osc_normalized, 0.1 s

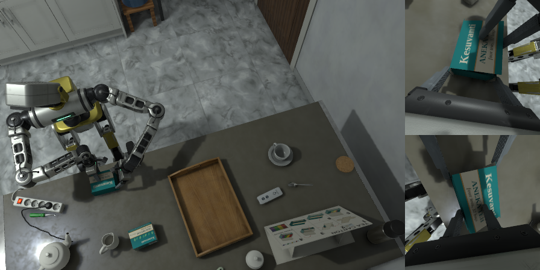R 370 34 90, 26 -3 -96, 96 -11 27, 44. L 409 119 63, -8 -64 -77, -99 12 0, 100. Base. Camera 1165 413 1784, -42 13 -90, 37 93 -4

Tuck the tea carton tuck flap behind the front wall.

[0.005, -0.001, -0.008, 0.010, 0.066, -0.001, 0.20, 0.000, 0.000, 0.000, 0.000, 0.000, 0.000, -0.75, 0.000, 0.000, 0.000]
